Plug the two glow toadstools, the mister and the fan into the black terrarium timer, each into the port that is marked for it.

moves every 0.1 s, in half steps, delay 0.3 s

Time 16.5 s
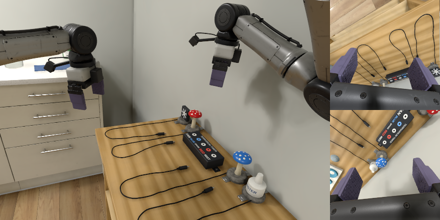C527 R543556413497600502529499596094e587534346 L445575400507600504524494597094e390529335

hold
R496506491e507496495
R488516477e519488489
R477528457e519492474
R469538443
R464546432
R463548428
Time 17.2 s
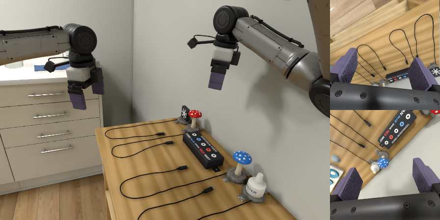C527 R542558410497600502530499596094e588533345 L445576400507600504524494597094e390529335

R467542437
R475532454
R486518473
R493508487
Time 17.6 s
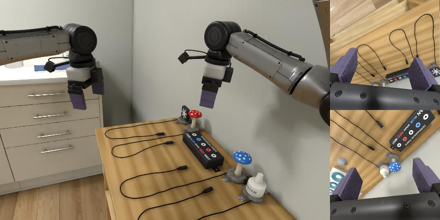C527 R535567396497600502529499596094e588535335 L446575400507600504524494597094e390529335

hold
hold
hold
hold
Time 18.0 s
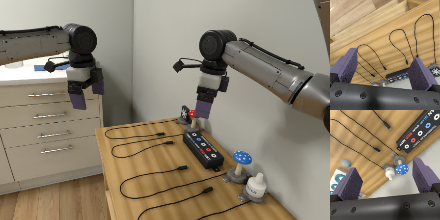C527 R532571390497600502529499596094e586537329 L446576400507600504524494597094e390529335

hold
B503500496
B509500489
B516500481
B522500473
B528501466
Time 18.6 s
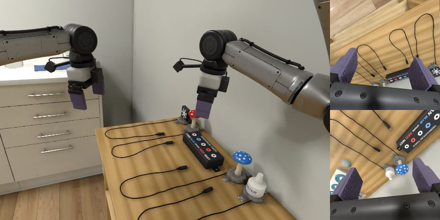C527 R532571391497600501530500595094e586537329 L446576400507600504525494597094e390529335

B534502459
B541503453
B547505447
B552507441
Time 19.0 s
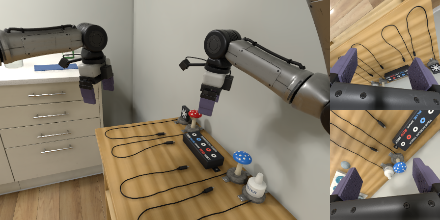C527 R536571395497600502538499592094e585537329 L451576412508600504533494594094e390529350

B556510436
B560514432
B564518429
B567522426
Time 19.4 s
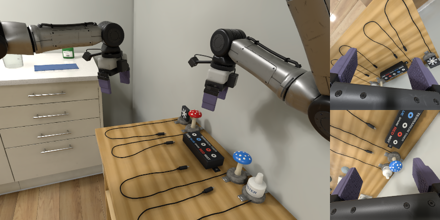C527 R542571403497600502552499585094e580537330 L461576434508600502547494588094e390529380

B568527423
B567532422
B565535422
B564538421
